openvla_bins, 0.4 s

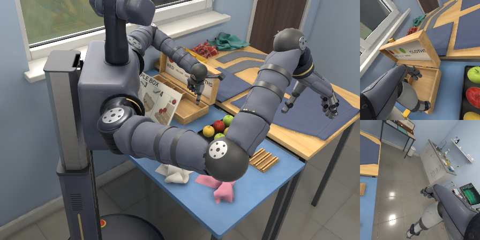R 342 -28 951, -7 80 60, 99 0 11, 96, tips 15 -12 123, 21 106 124, 4 106 125, -13 107 122, -28 104 102. L 85 -110 1680, -7 80 60, -3 60 -80, 67, tips 15 -5 125, 23 -87 125, 6 -87 125, -10 -40 66, -22 -39 60. Base. Camera 1061, 7 -80 -60

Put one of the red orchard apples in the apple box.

128 128 128 128 128 128 255 128 128 128 128 128 128 128 128 128 128 128 128 128 128 128 176 159 112 128 130 131 178 128 128 128 128 128 128 128 128 128 128 128 128 128 128 128 128 128 128
